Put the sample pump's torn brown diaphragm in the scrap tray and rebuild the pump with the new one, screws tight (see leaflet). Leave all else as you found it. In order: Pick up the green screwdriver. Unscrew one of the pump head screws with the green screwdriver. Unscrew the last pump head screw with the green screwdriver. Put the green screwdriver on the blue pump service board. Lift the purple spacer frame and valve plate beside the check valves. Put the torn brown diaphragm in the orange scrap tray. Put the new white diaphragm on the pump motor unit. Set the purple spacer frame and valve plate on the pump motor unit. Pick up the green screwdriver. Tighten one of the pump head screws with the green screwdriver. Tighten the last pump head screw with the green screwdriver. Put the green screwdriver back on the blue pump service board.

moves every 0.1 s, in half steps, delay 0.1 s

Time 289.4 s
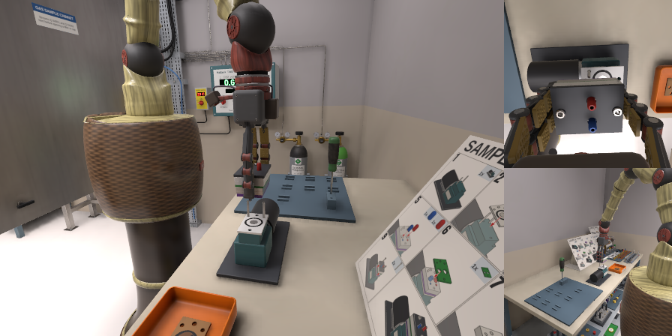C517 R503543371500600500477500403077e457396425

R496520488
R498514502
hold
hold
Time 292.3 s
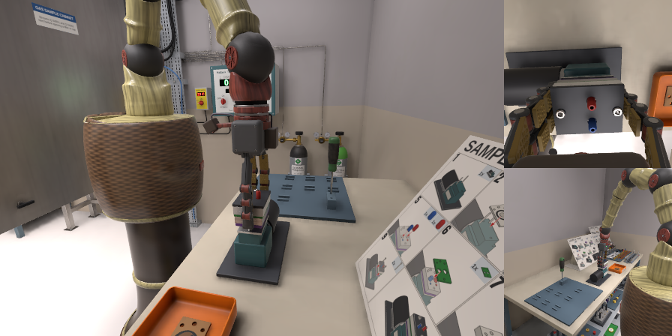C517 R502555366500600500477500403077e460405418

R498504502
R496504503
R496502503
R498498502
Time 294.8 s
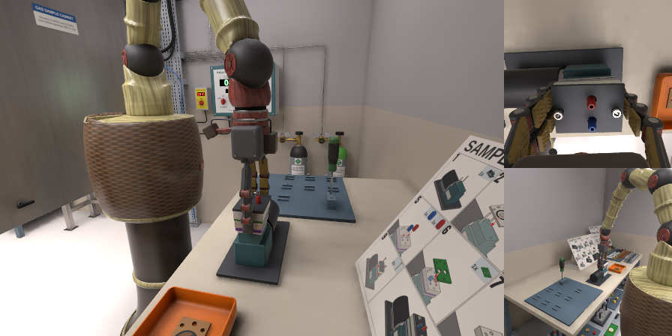C517 R502557366501600499477500403077e460406418

R500494502
hold
hold
hold
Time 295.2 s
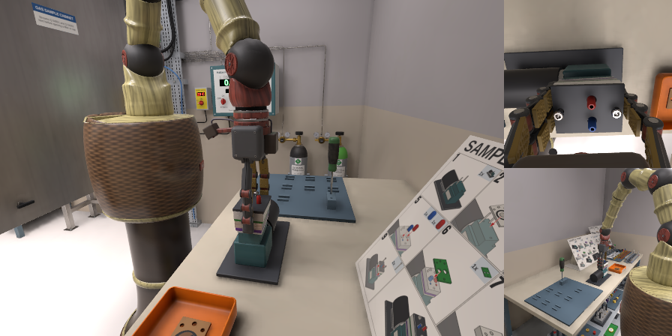C517 R502557366500600500477500403077e460406418

hold
R498496502500504500500
R496496503500506500500
R496494503500506500500
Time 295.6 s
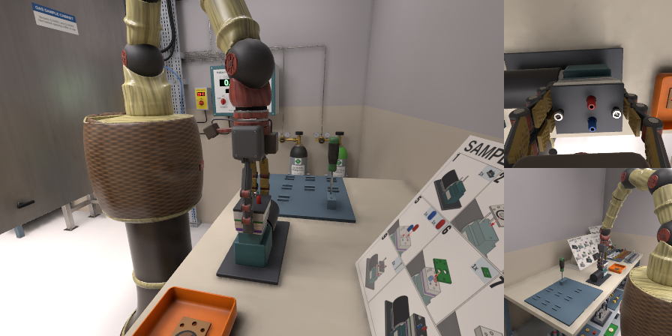C517 R502557366500600500476500403077e460406418

hold
R496494501
hold
hold
R498494500500496500500
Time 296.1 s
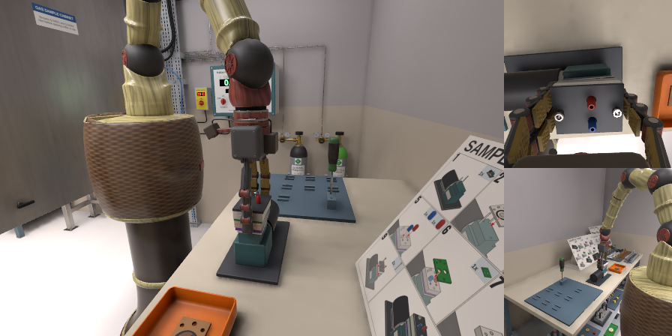C517 R502557366500600499474500404077e460406418

R498494500500494500500
hold
hold
R498494502500496500500
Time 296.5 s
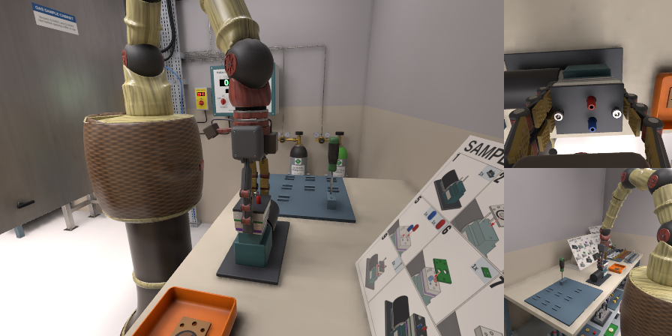C517 R502557366500600500476500403077e460406418

R498494502500494500500
R498494502500494500500
hold
R498494500500496500500
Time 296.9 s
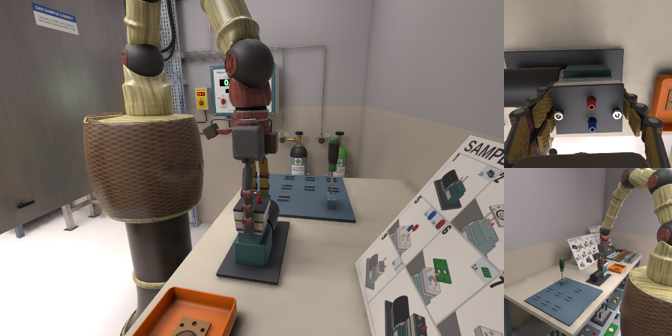C517 R502557366500600499479500402077e460406418

hold
R498494500500502500500
R498494500500506500500
hold
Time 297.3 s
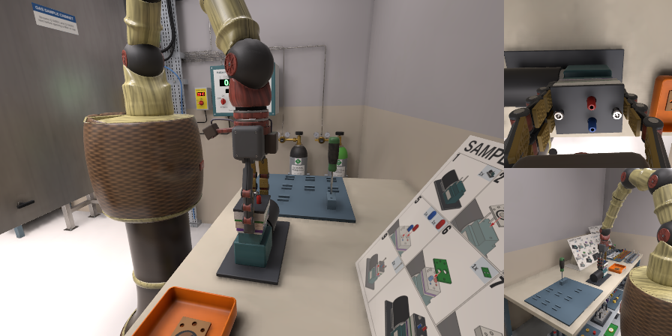C517 R503557366500600500479500402077e460406418

R496494503500504500500
hold
hold
R496494499
hold
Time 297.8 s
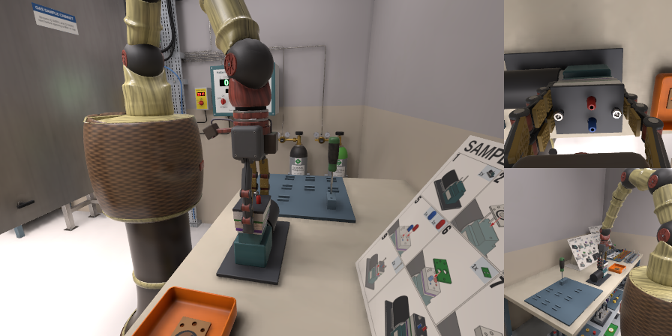C517 R502557366501600500477500403077e460406418

R494494499
R494494501
R494494503
R497494505
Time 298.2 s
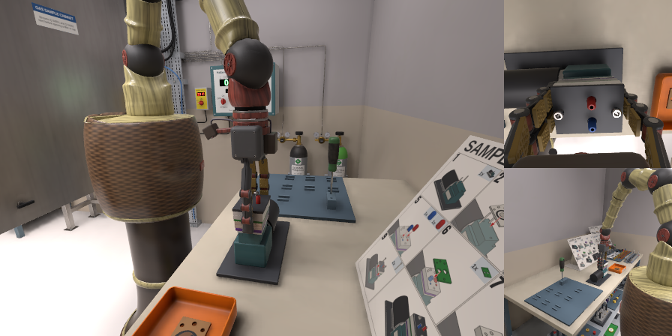C517 R502557366501600500477500403077e460406417

R499494506
R501494506
R503494504
R502494500
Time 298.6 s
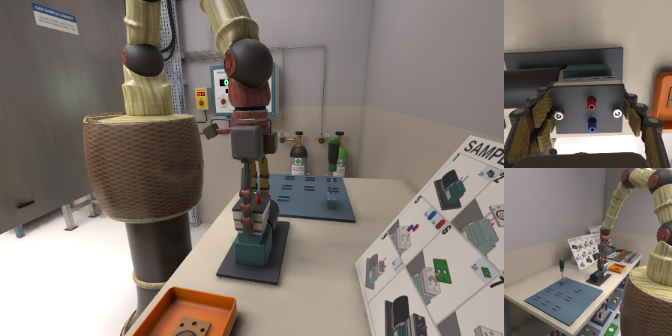C517 R502557366500600499476500403077e460406418

R502494498
R499496496
R497496494
R495494497
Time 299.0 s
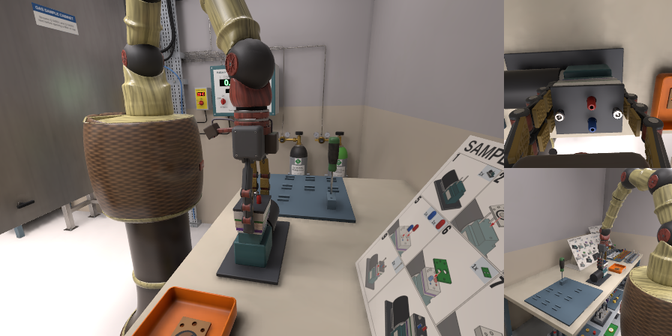C517 R503557366500600500477500403077e461407418

R496494501
hold
R496494503
hold
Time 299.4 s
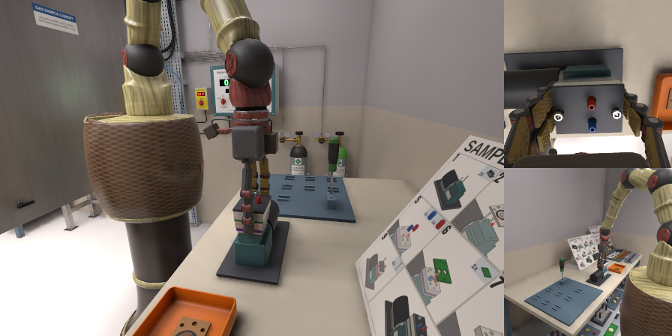C517 R503557366500600500477500403077e460406418

hold
R496494503500504500500
R496494503500506500500
R496494503500508502500
R496494501500508502500
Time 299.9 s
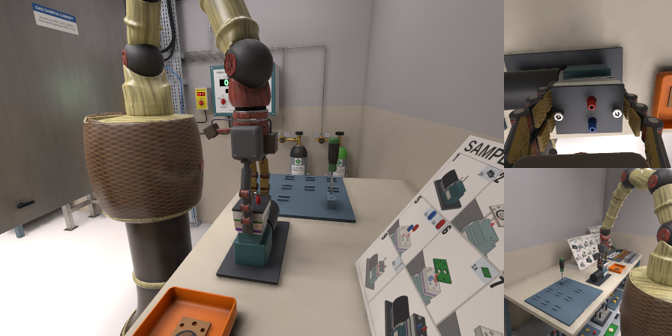C517 R502557366501600500475500403077e460406418

hold
R496494501500504500500
R496494501500500500500
R496494501500496500500
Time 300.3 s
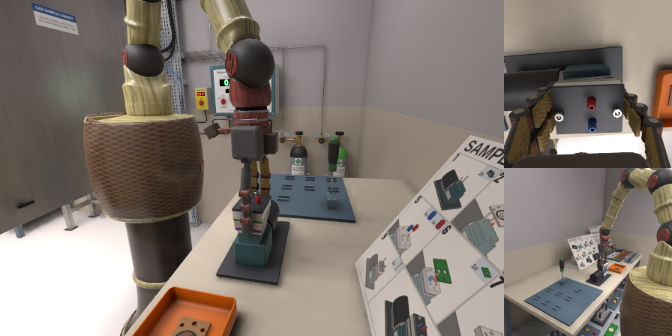C517 R502557366500600500473500404077e460406418

R498494500500494500500
R498494500500496500500
hold
hold
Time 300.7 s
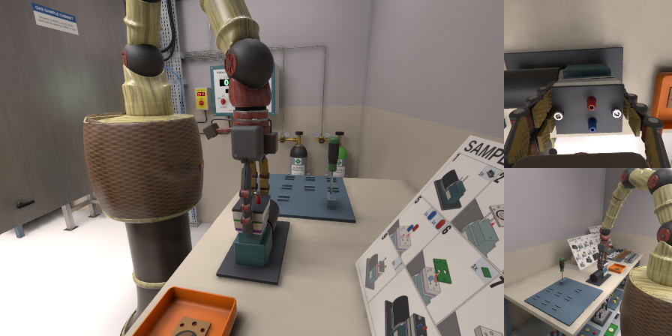C517 R502557366500600500476500403077e460406417

R500494500500496500500
R500494500500492500500
R500494500500492500500
R500494500500494500500
R500494500500496500500
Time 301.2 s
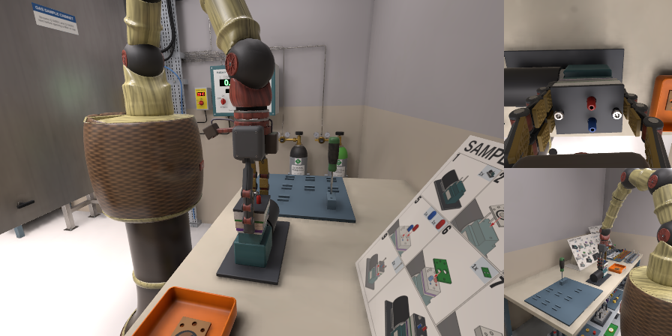C517 R503557366500600500480500402077e460407417

hold
R498494500500500500500
R498494500500504500500
R498494500500506500500
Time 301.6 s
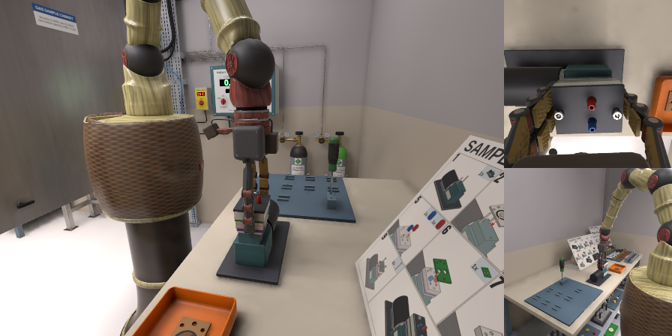C517 R503557366500600500480500402077e461407418

R496494501500506500500
hold
hold
R496498503500500500513
hold
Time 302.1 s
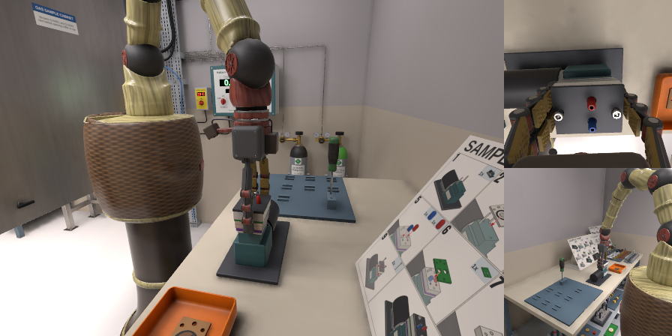C517 R502557366500600500477500403077e460406417

hold
hold
R498498502
hold
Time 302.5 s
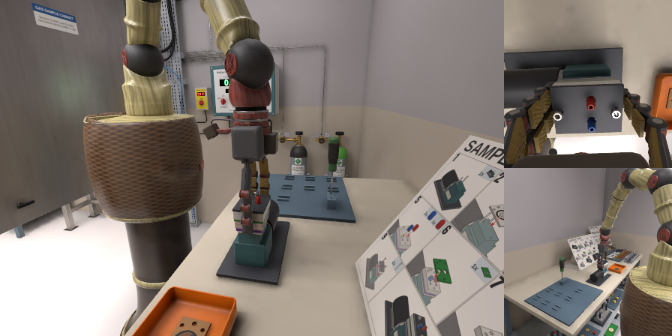C517 R502557366500600500477500403087e460407417

R498492502
R498466502
R498438502
R499418504
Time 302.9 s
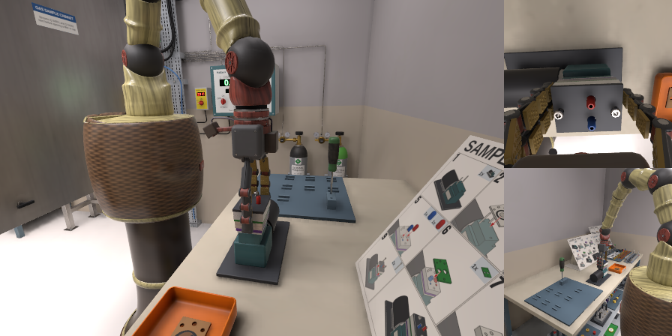C517 R502555366500600500477500403091e460405418

R501416510500500500462
R520438541
R542470577
R557492601
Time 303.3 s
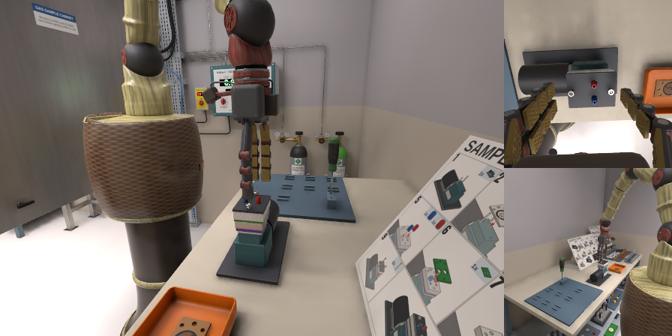C517 R504540369501600499477500403091e456395425

R562498608
R561498610
R558498609
R560498606
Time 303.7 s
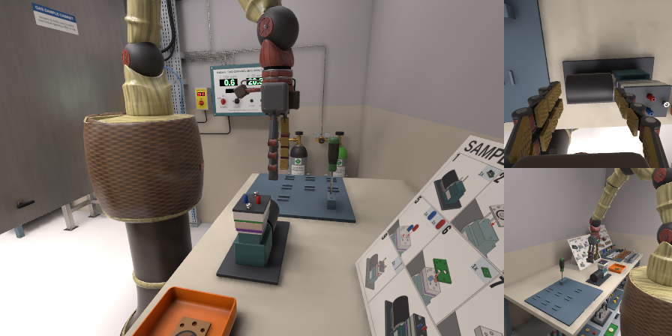C517 R517539391499600499477499403070e463393437

R560498608
R560498608
R562500606
R564500592
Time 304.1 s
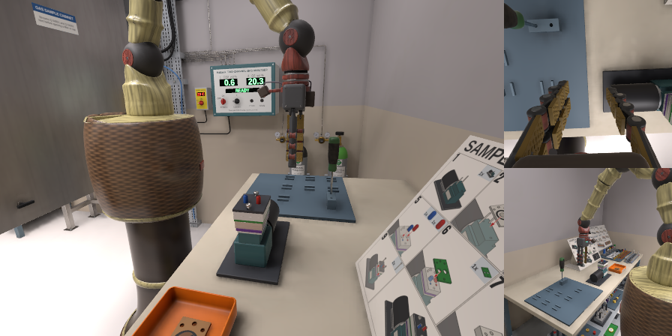C517 R531539414500600499477499403053e469392448

R567500573
R566500547
R560500524
R558500508
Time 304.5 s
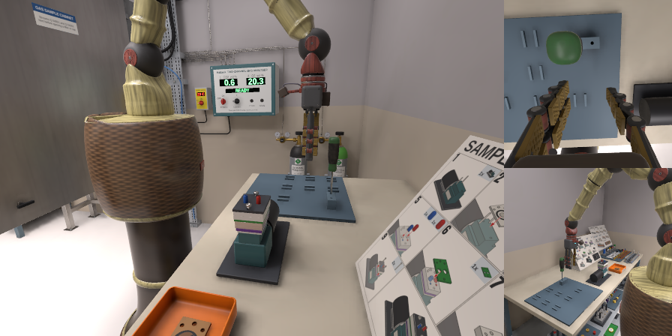C517 R545540430500600499477499403053e477395455

R558500497
R554500496
R548500495
R528498498
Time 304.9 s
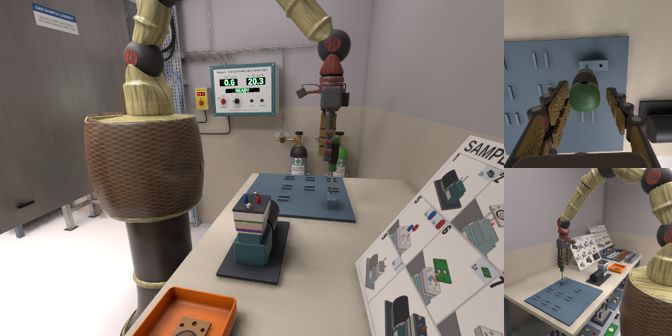C517 R558541430500600500477500403053e484401455

hold
hold
hold
hold
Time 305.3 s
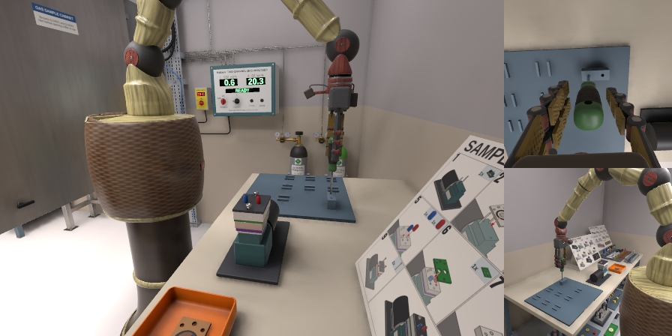C517 R561541430500600500477500403053e486402455

hold
R498498502500502498500
R494498503497502496460
R492496503498500498460
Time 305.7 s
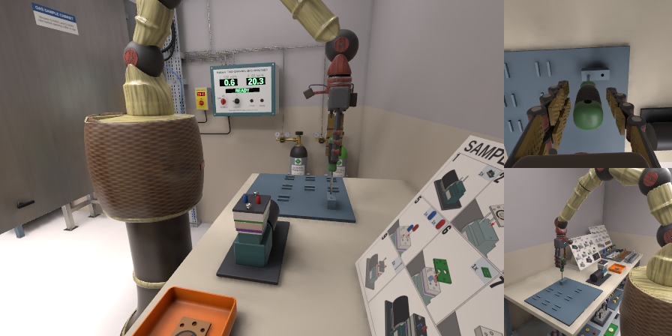C517 R561541430501600500476500403053e486402455

R494496503500498500460
R498496500500500500500
hold
R498498500500500500460
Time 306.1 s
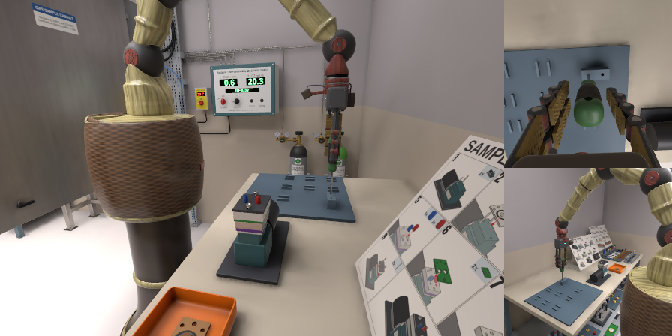C517 R561541430501600499476500403051e485402455

R496498503500500500460
R496496503500500500463
hold
hold
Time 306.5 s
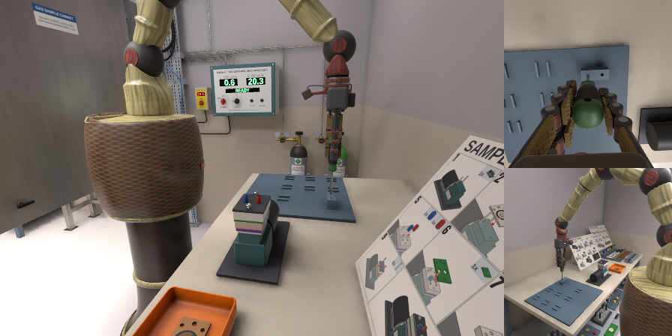C517 R561541430501600499476500403031e485402455

hold
hold
hold
hold
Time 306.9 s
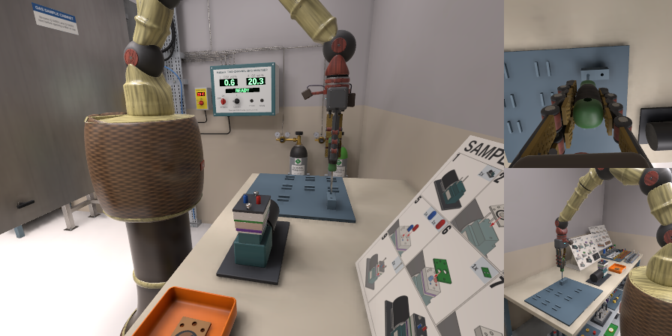C517 R561541430501600499476500403030e485402455

R498470500
R498444500
R496428501
R492430499500494500500
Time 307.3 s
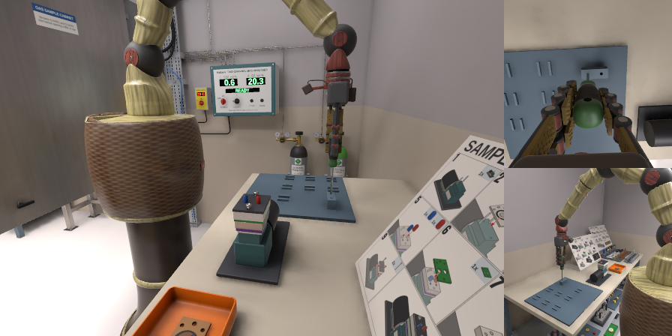C517 R561536430501600499476500403030e483399456

R482434487500478500500
R469438470500460500500
R455438456500442502500
R443432446500430502500
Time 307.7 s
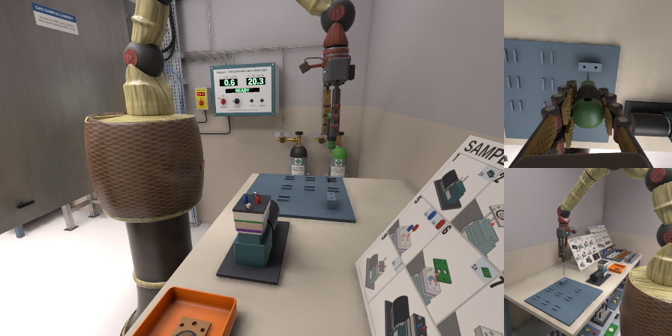C517 R557522427502600499492500400030e476391456

R439428440500424502500
R434430439500420502500
R430444434498420502500
R425460428498420502500
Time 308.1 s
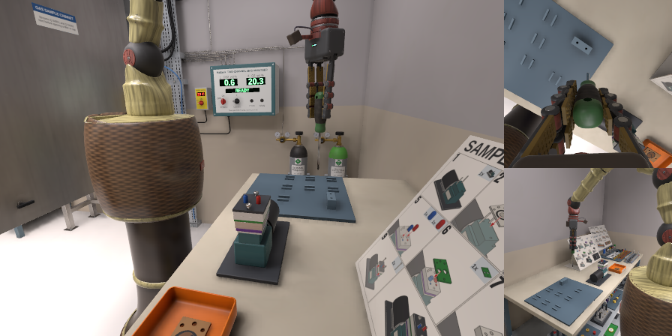C517 R545508414501600500545500411030e464383453

R422472425500420502500
R420476425500420502500
R420476425498420500500
R420478427498420500500
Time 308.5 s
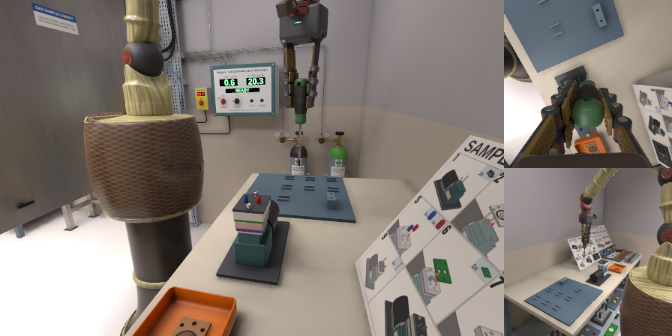C517 R529502398501600501587500451030e455379449

R425482432498426500500
R432486437498434500500
R440496446498442502500
R447504457500448502500
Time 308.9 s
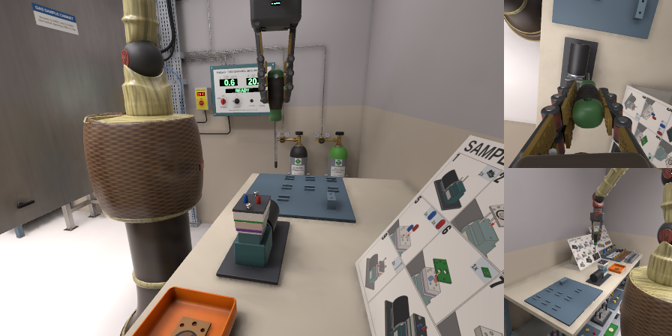C517 R513499383501600500600499503030e447376445

R459508468500460500500
R469506478498472500500
R480502491498484500500
hold
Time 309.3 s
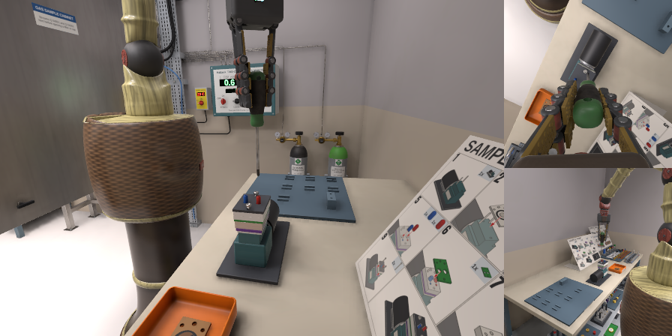C517 R504501375500600500594500533030e444377442

hold
hold
R498510500
R498522498
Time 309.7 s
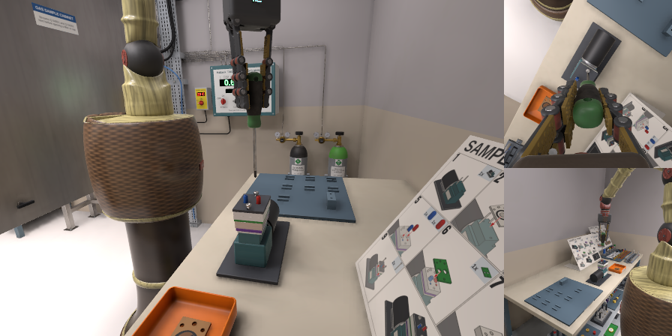C517 R504501375500600500593500536030e444377442

R498526498
R500518500
R498512502
R497506505
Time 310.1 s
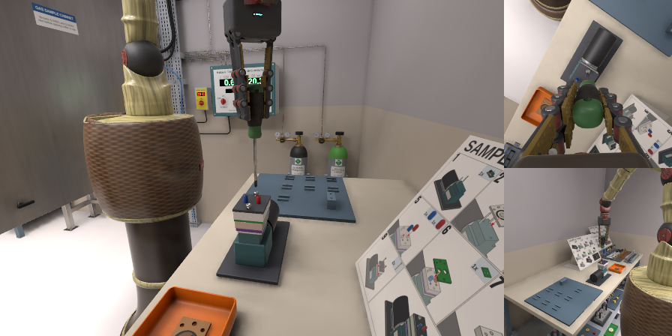C517 R504506374500600500593500536030e446379439

R497504505
R496502503
R498508502
R498510502
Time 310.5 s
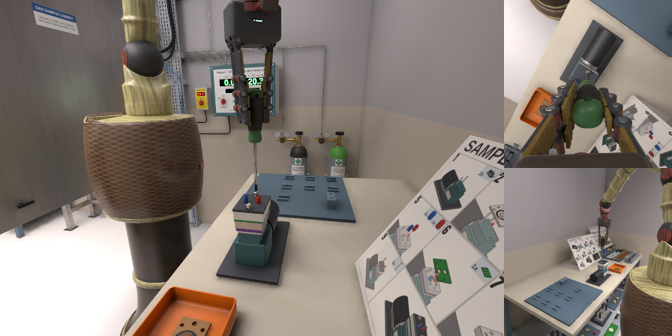C517 R504508374500600500593500536030e446380439

R498508502
hold
hold
R496504503500548500500
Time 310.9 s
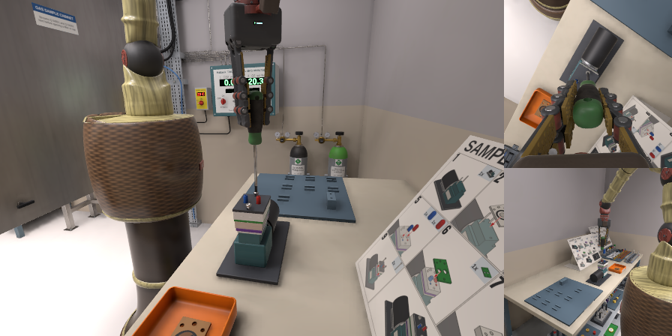C517 R504509374500600500593500536030e447380438

R496504503498596500500
R496504503498616500500
R497504505498618500500
R497504505498620500500
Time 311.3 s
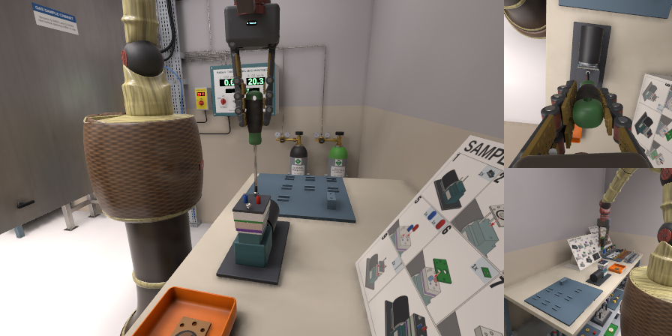C517 R504509374500600500598500482030e447380438

R497504505498620500500
R496504503500620500500
R494504503500618500500
R495504505500618500500
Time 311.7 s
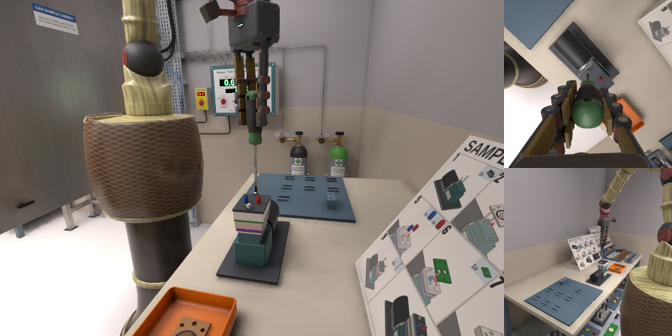C517 R504509374500600500549500413030e447380438

R497504505500620500500
R497502505500620502500
R497502505500618502500
R497502505500618500500
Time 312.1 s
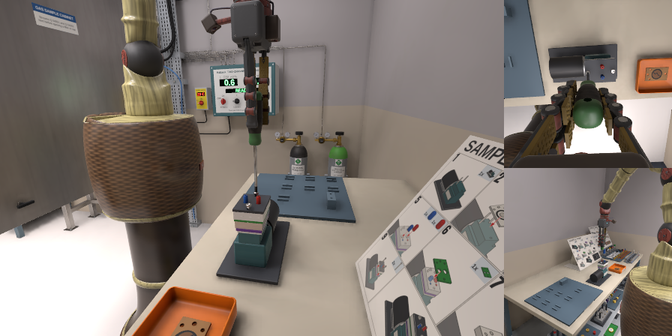C517 R504509374500600499465499406030e447380439

R497502505500618500500
R497502505500620500500
R497502505500620500500
R497502505500618500500
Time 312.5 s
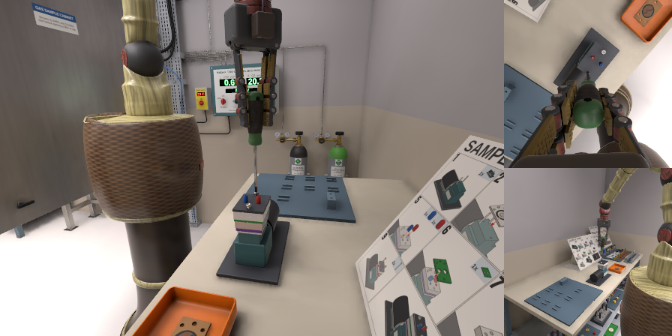C517 R504509374500600499406499466030e447380439

R497502505500618500500
R497502505500618498500
R499502504500618498500
R499502504500618498500
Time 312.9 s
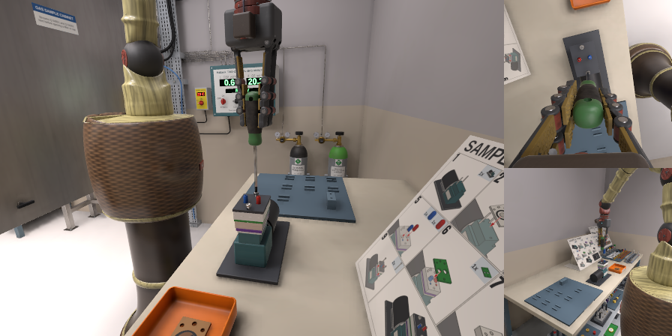C517 R504509374500600499413500550030e447380439

R498502502500612500500
R498494502500572498500
R498486502500518498500
R499484504502456498500
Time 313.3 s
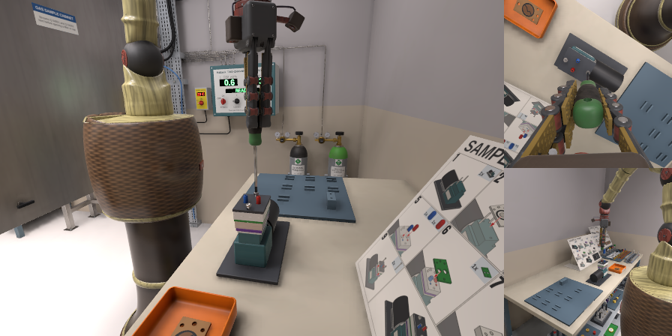C517 R504509374499600500469500595030e447380438

R497488505502410498500
R495494505500388500500
R496496503500382500500
R498496502500382500500
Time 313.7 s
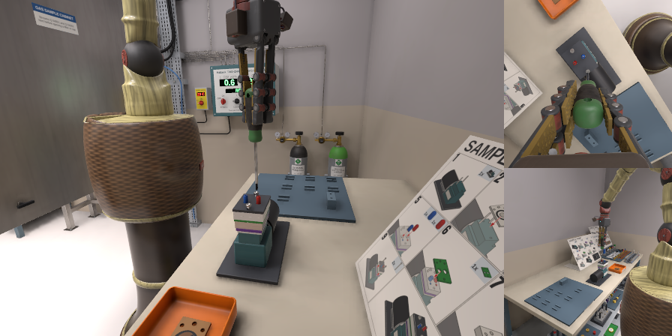C517 R504508374500600500425500566030e446379439

R498496502502384500500
R498496502502384500500
R496496503500382498500
R496496503500382498500
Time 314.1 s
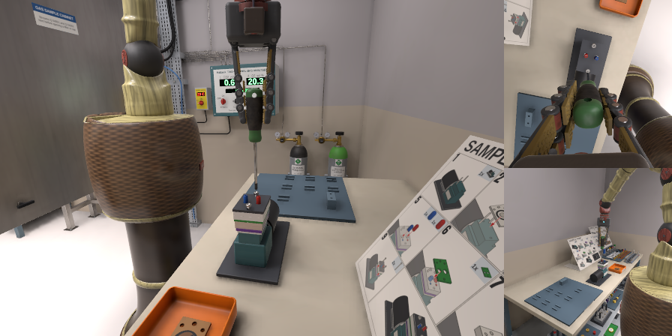C517 R504508374500600500401500485030e447380439

R496496503500382500500
R496496503500382500500
R498496502500382500500
R498496502500382500500
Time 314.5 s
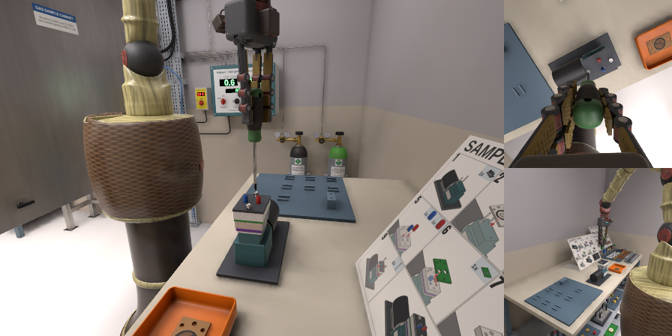C517 R504508374500600500448500415030e446379439

R498496502500382500500
R496496503502382500500
R496496503502384498500
R496496503500384498500
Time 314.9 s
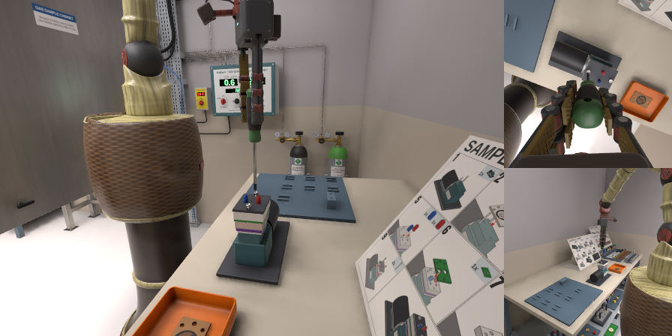C517 R504508374500600500532500405030e447380439

R496496503500382498500
R498496502500382500500
R498496500500382500500
R498496502500382500500
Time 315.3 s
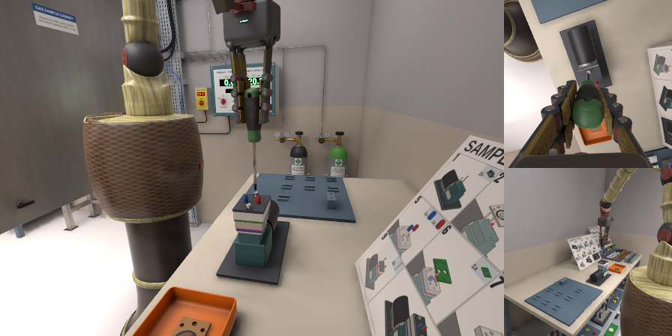C517 R504508374500600500593500462030e446379439

R498496502500390498500
R498504502500430498500
R496512503
R496510503500496500500
